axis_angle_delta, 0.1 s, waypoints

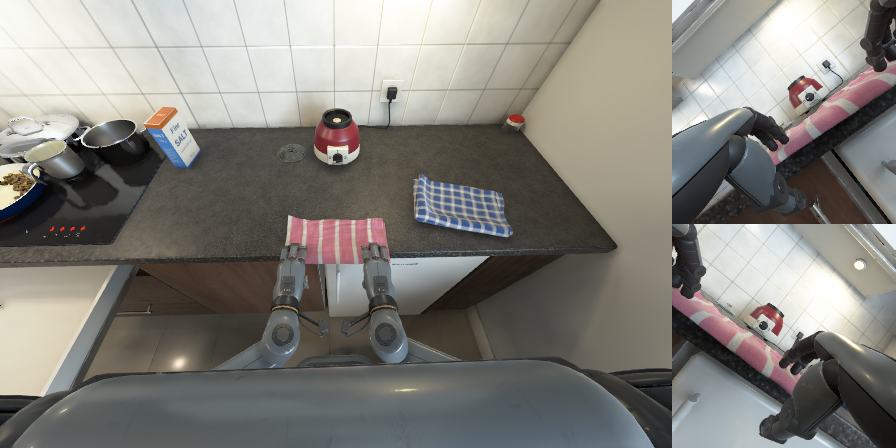R 399 -101 890, 67 -1 -74, 74 -2 67, 69, tips 17 4 124, 27 89 124, 6 91 124, -16 89 121. L 405 88 889, 67 -2 -74, -74 2 -67, 65, tips 17 -8 124, 27 -88 125, 6 -91 124, -16 -88 121. Base. Head -2 55. Camera 122 -2 1490, 57 -2 -82, -3 -100 0

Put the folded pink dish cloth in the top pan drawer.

right position: 0.4 0.0 0.4; rotation: 0.11 -0.99 0.00 3.5; gripper: 6.0; thumb: 0.0 0.3 0.0; index: 0.0 -0.3 0.0; middle: 0.0 -0.5 0.0; ring: 0.0 -0.3 0.0
left position: 0.6 0.2 0.4; rotation: -0.03 -1.00 0.08 2.2; gripper: 6.3; thumb: 0.0 0.1 0.0; index: 0.0 0.1 0.0; middle: 0.0 0.2 0.0; ring: 0.0 0.2 0.0
base: 0.0 0.0 -0.1
head: 0.6 -0.1
